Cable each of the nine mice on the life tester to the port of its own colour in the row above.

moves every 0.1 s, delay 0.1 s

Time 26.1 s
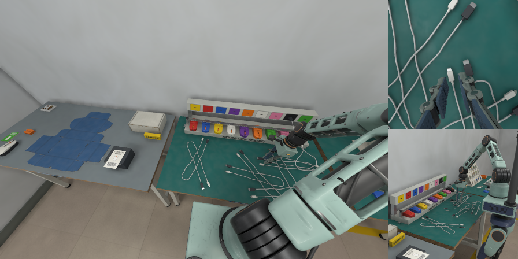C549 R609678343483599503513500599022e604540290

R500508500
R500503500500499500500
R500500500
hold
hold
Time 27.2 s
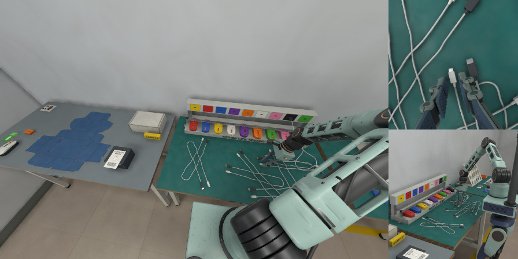C549 R611685342483598504520500598022e606544291

R501511500
R500506500
R500504500500500500490
R500504500500500500490
R500504500500500500490
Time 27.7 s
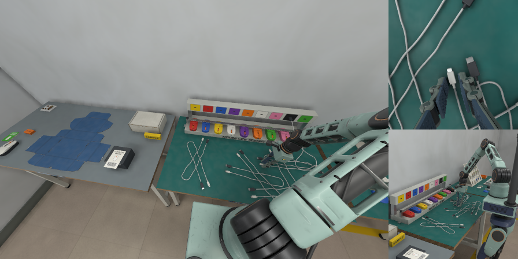C549 R611687342483598503521500598016e607546293

R499504501500500500492
R499503501500500500494
R500503501501500500494
R500503501501500500494
hold
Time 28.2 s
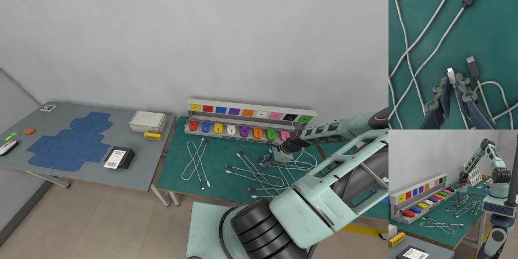C549 R611687342483598504521500598011e607546292

hold
hold
R499497501
R500490501
R502477501500502500500
R506469502500507500500
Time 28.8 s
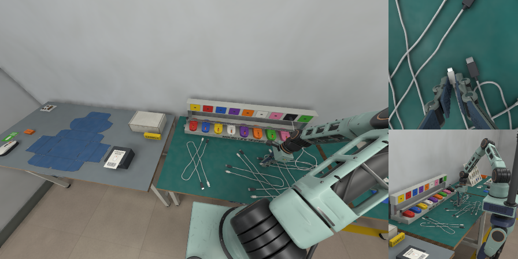C549 R611684342483599504521499598011e605542290

R516475505500517501500
R526486508500525501500
R531493510500530501500
R531496510500532501500
R531496510500531501500
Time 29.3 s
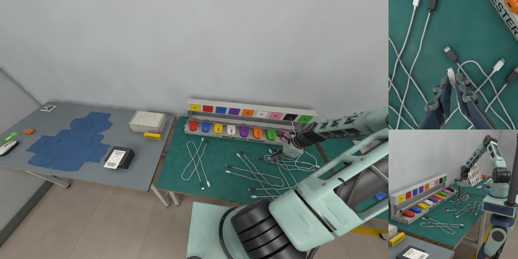C549 R622674345485598511559500581011e605539288

R532496510500532500500
R532496510500532500500
R532496510500532500500
R532496510501532500500
R531497511501531499500
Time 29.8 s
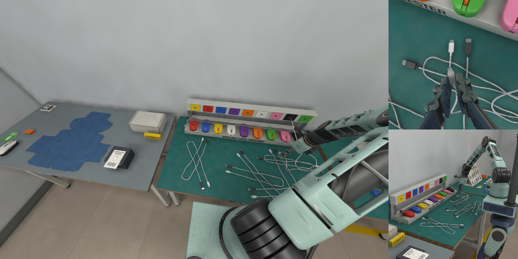C549 R640672351493598518595501533011e604542292

R527500515500527499500
R523504519500523500500
R517508523500518500500
R510510523500513499500
R505508519500508499500
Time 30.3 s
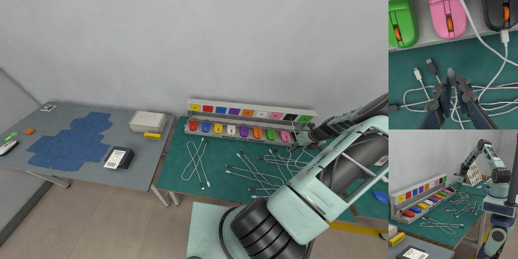C549 R652674361501598519599501489011e603549302

R503506514500504499500
R502503507
hold
R500500500501500500500
hold
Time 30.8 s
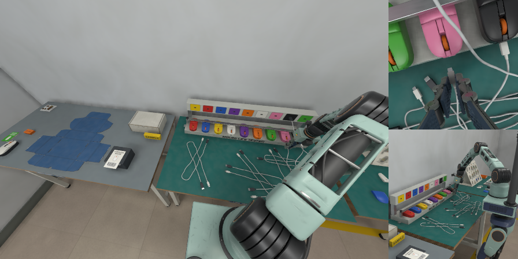C549 R654676366503598519599500484011e602552305

hold
R502499503
R505499505
R505500507
R503500507
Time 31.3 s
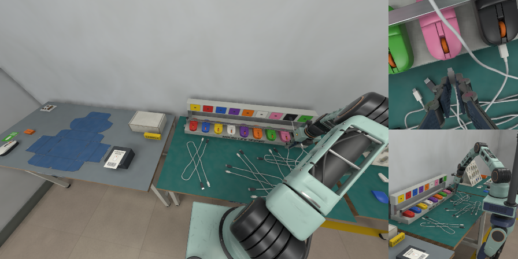C549 R655676368503598520599500484011e603554305

R502499507
R502500507
R501500508
R501500508501500500500
R501500510
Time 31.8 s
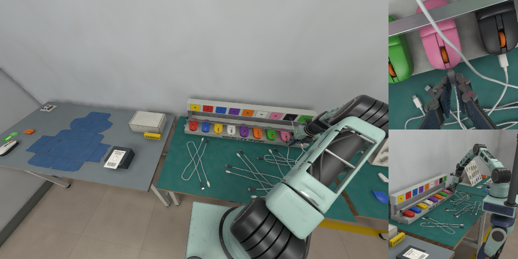C549 R656676371503598519599500484011e603556307

R502500512502500499500
R502500514503500499500
R502500513
hold
hold
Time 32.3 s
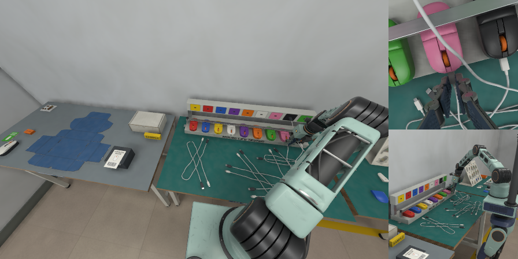C549 R656676373503598519599501484011e603558309

R502500509
R501500505502500499500
R500500501501500499500
R499500498500500500500
R499500497
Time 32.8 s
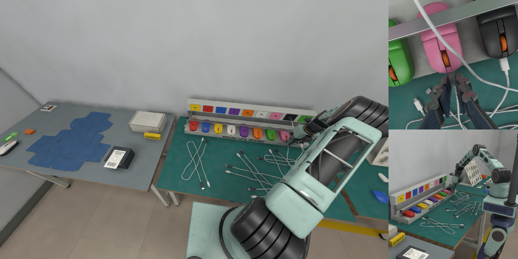C549 R656676372504598520599500484011e603556308

hold
hold
R499500498499500500511
hold
hold
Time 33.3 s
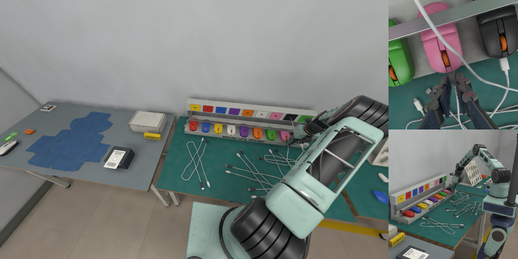C549 R656676371503598520599500484018e602556308

hold
R500497499
R500492498
R499484494500499500505
R496478490500496500500
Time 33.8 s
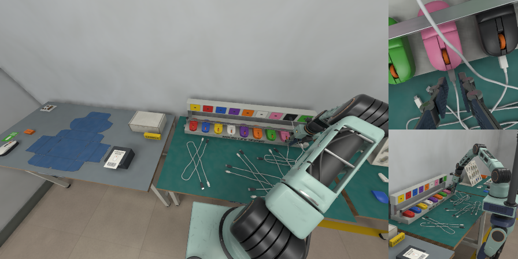C549 R656673370503598520599500484022e602553306

R490478483500489500500
R483485474500480500500
R478493468500474500500
R474497470500470500500
R470500476500469501500
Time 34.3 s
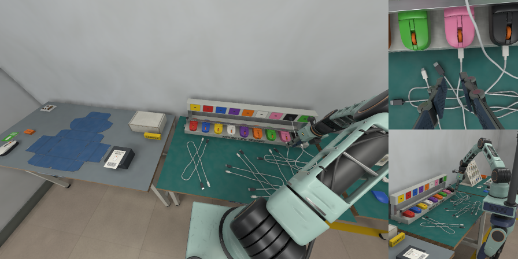C549 R648665358498598520599499516027e602540294

R467502484500468501500
R466505492500468501500
R465507498500468500500
R465508500500469500500
R464508501500469501500
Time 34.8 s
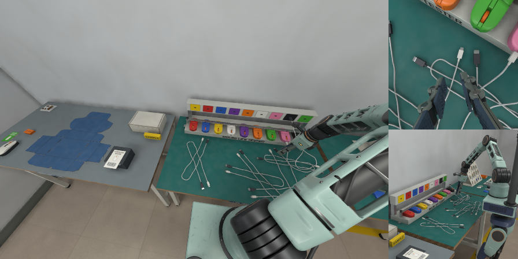C549 R629668352487598515572499569027e603538289

R465509501500469501500
R467512501500469500500
R473516501500472500500
R482520500500477501500
R491520499500483501500
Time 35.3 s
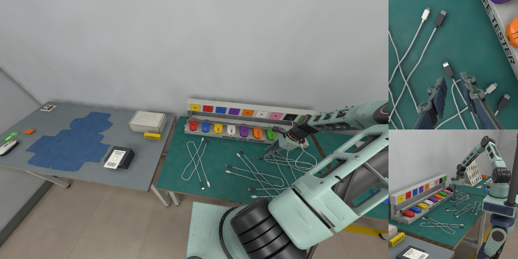C549 R613674353480598505524500597027e605543293

R496516500500490500500
R498510500500495500500
hold
hold
hold
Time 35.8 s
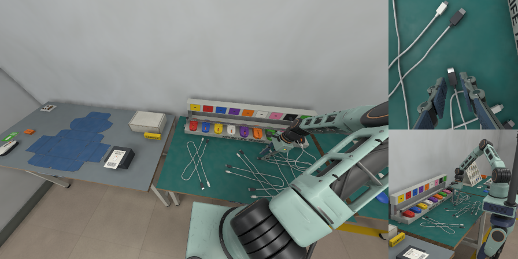C549 R611681352479598502510500600027e606547295

hold
R501504499500501500500
R502509499500502500500
R502513499500502500500
R501513500
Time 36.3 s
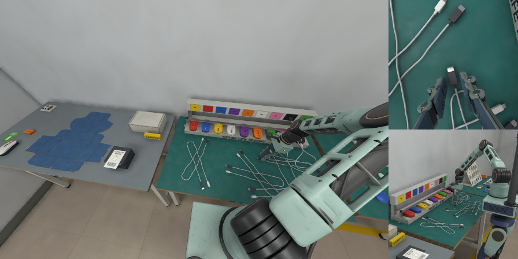C549 R611684352479598502512500599027e607549296

R500512499500501500500
R500509499
R500505500
hold
hold
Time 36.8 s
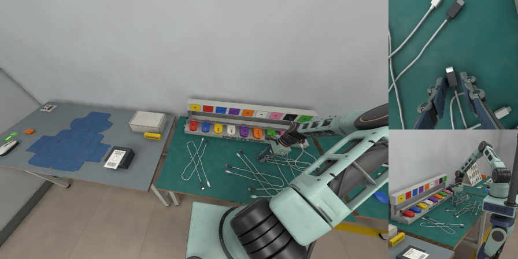C549 R611687352479598502513500599027e608552297

R500504500500500500490
R500504500500500500490
R500504500501500500490
R500503500501500500481
R500503500500500500500
hold
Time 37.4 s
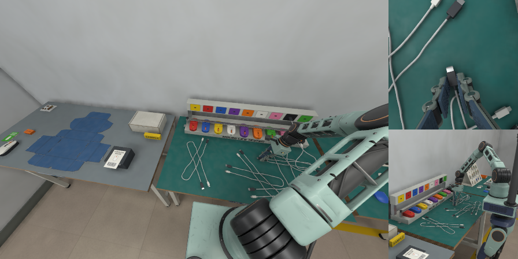C549 R611687352479598503513500599016e608551297

hold
hold
hold
hold
R500497501
R500490501
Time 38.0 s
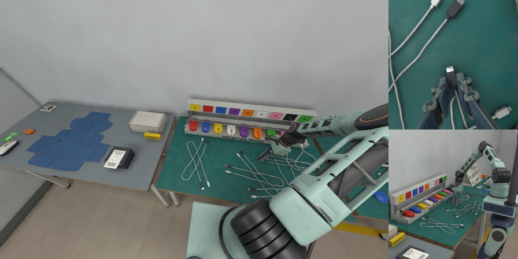C549 R611687352479598503513500599015e608551296

R500477501500502500500
R502467503500505500500
R505464508500514500500
R508465514500523501500
R509469516499528501500
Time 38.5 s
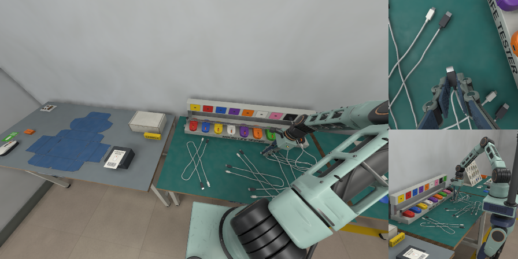C549 R614671355481598507533499594015e603540293

R511470518499530500500
R512471519500531500500
R513471520500532500500
R514474520500531500500
R515476522500531500500
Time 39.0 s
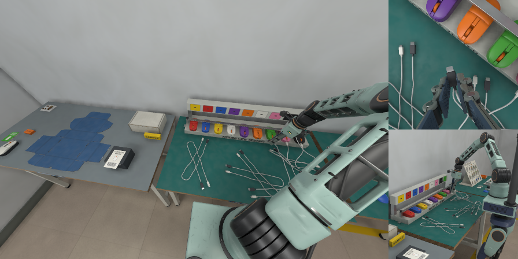C549 R620655366488598517580500560015e594532294

R517479525500532500500
R519483528500532500500
R520488532500531500500
R520492533500529500500
R517496531500523500500
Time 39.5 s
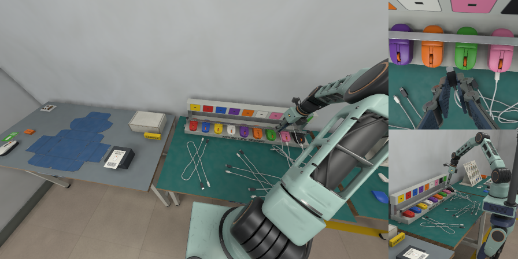C549 R630646381498598521600501507015e588534304

R514498530500518499500
R511501529500512499500
R508503528500508500500
R505504522501505500500
R502503515501503499500
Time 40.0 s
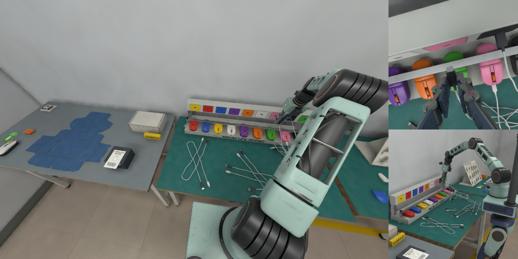C549 R636647396503598520599501485015e587545315

R501500507
hold
hold
hold
hold
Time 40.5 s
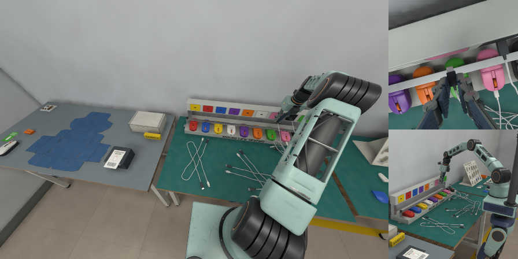C549 R636647398504598521599500484015e587546316

hold
hold
hold
hold
R502500504
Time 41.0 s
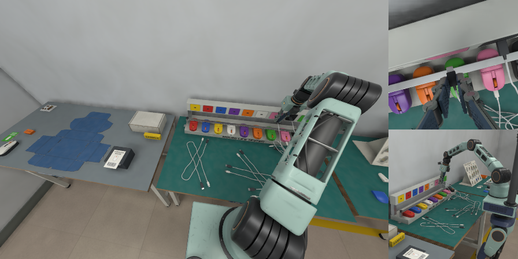C549 R636647398504598521599500484015e587546316

R504500507
R504501509
R503500508
R502499508
R502500507
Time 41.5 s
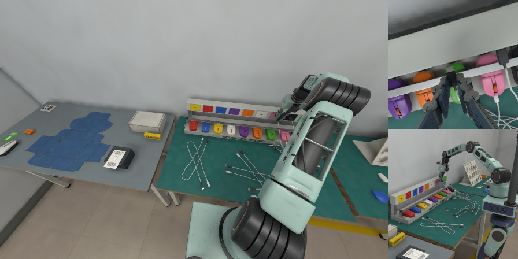C549 R638647402504598520599500484015e588551319

R502500507501500500500
R502500508
R501501510502500500500
R502501513
R502500514
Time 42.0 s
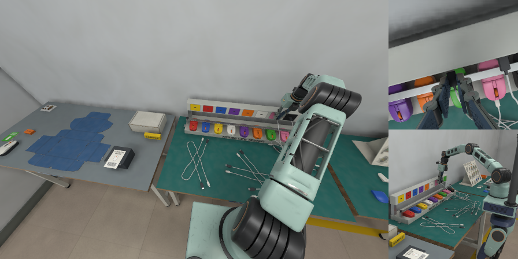C549 R638647406503598521599500484015e588556322

R503500514503501499500
R502501512
R502501512503500499500
R502501509
R501501505502500499500
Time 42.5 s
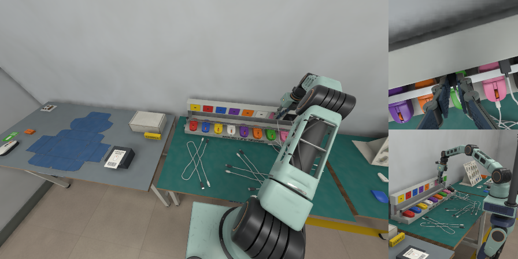C549 R638647406503598521599500484015e589557322

R500501501501500499500
R500501498500500500500
hold
hold
hold
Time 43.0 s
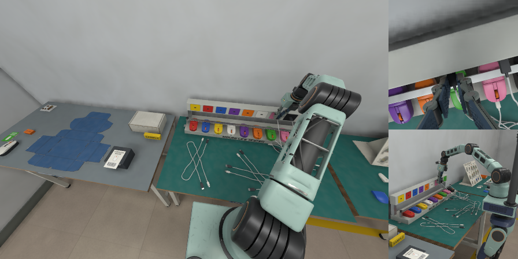C549 R638647405503598521599500484015e588555320

hold
hold
hold
hold
hold
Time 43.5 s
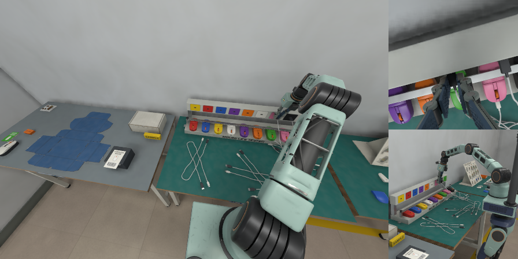C549 R638647405503598521599500484015e588555320

hold
hold
hold
hold
hold
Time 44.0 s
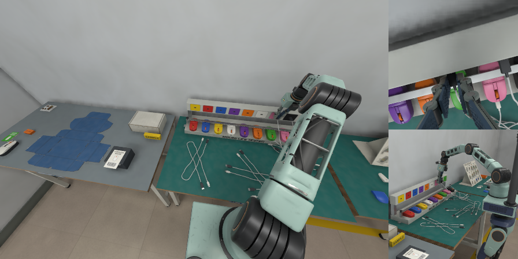C549 R638647405503598521599500484015e588555320

hold
hold
hold
hold
hold
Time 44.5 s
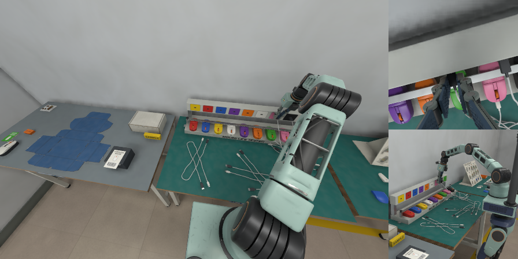C549 R638647405503598521599500484015e588555320

hold
hold
hold
hold
hold
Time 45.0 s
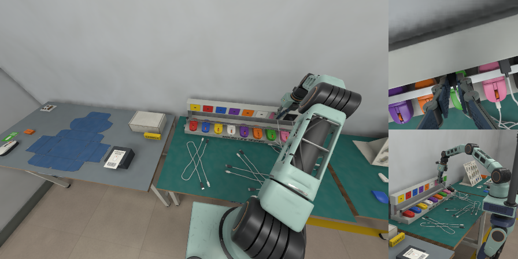C549 R638647405503598521599500484015e588555320

hold
hold
hold
hold
hold
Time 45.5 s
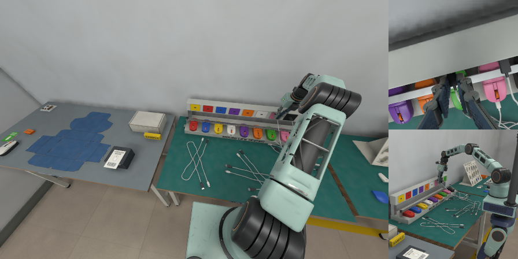C549 R638647405503598521599500484015e588555320

hold
hold
hold
R500501498499500500511
hold
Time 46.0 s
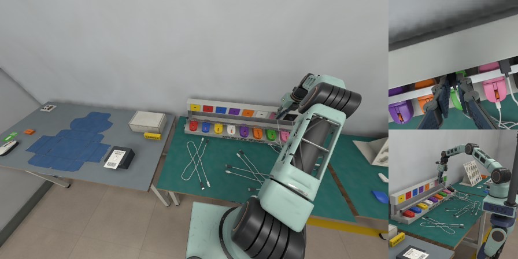C549 R638647405503598521599500484015e588555320

hold
hold
R500497499
R499491498
R497484493
